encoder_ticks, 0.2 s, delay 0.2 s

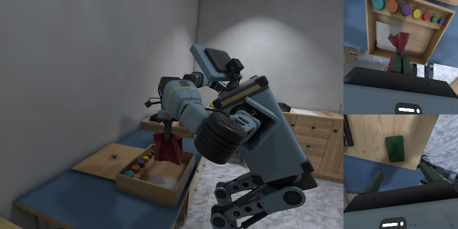R joints 152 49 -99 117 111 -93 130, 442 -216 200, 0 -1 -100, -89 -45 0, 100. L joints 152 80 -93 128 109 -105 50, 368 366 196, 1 -1 -100, 0 -100 1, 4. Torso joints 299. Base. Camera 141 978 462, 32 -91 -25, -94 -34 5
3779,2606,918,3378,3315,986,3525,100,3772,2963,987,3508,3287,853,2619,4,299,0,0,2048

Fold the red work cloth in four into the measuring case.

3779,2606,918,3378,3315,986,3525,100,3700,2992,957,3547,3210,922,2610,0,299,0,0,2048
